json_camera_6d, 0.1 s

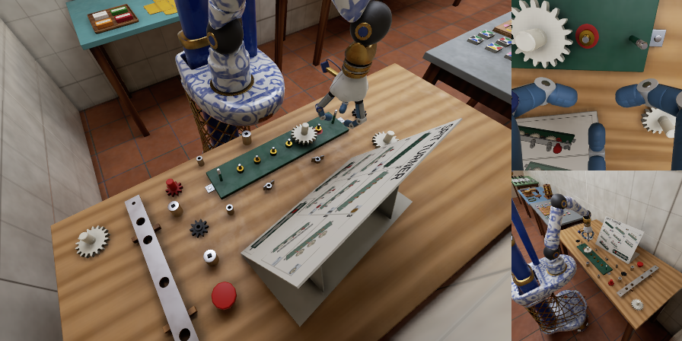R 234 -145 680, 4 56 83, 100 -7 0, 41, tips 0 -29 132, 24 14 132, -25 14 132. Base. Camera 1423, -5 -57 -82
{"arm": {"position": [0.234, -0.145, 0.680], "rotation": [-0.054, -0.824, 0.564, 0.998, -0.067, -0.001], "gripper": 0.041, "thumb": [0.000, -0.029, 0.132], "index": [0.024, 0.014, 0.132], "middle": [-0.025, 0.014, 0.132]}, "base": [0.000, 0.000, 0.000]}

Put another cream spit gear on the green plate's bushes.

{"arm": {"position": [0.295, -0.142, 0.677], "rotation": [-0.080, -0.819, 0.568, 0.995, -0.095, 0.004], "gripper": 0.041, "thumb": [0.000, -0.029, 0.132], "index": [0.024, 0.014, 0.132], "middle": [-0.025, 0.014, 0.132]}, "base": [0.000, 0.000, 0.000]}
